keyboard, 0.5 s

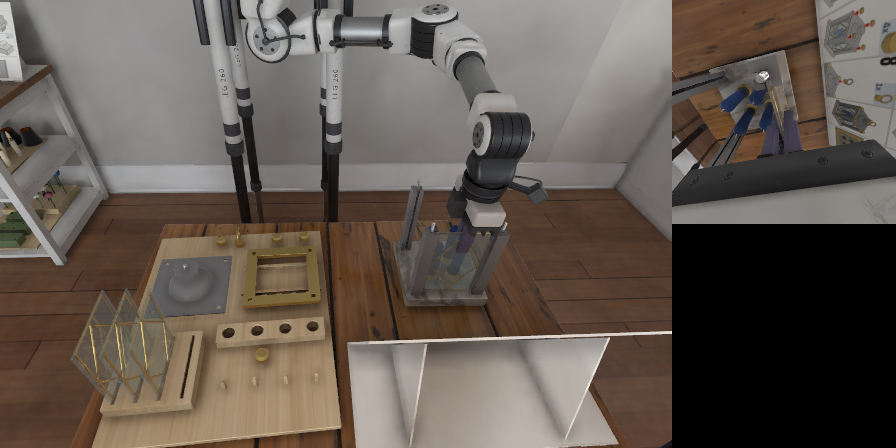R 248 481 484, 0 100 0, 4 0 -100, 3. Base. Camera 646, 2 67 74, 100 -3 0

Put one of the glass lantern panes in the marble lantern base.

> f1 z17
